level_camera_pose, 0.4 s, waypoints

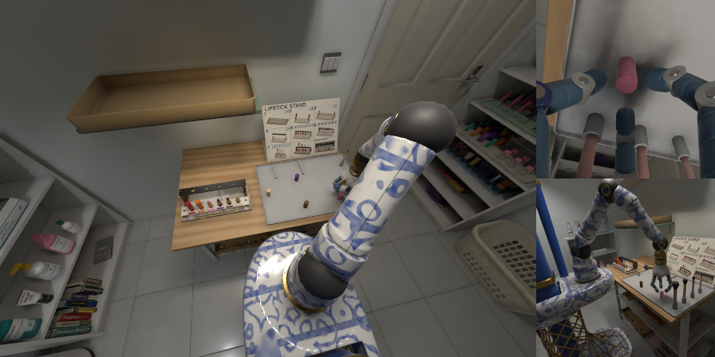R 350 702 442, 0 100 0, -2 0 100, 36, tips 0 -26 146, 23 13 146, -22 13 146. Base. Head -11 54. Camera 770, 0 80 59, 100 0 0
R587675361500600500498500600036t500500500i500500500m500500500 B500500500 E500500

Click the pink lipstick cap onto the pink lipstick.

R587681361500600501498499600026t500505500i495497500m505497500
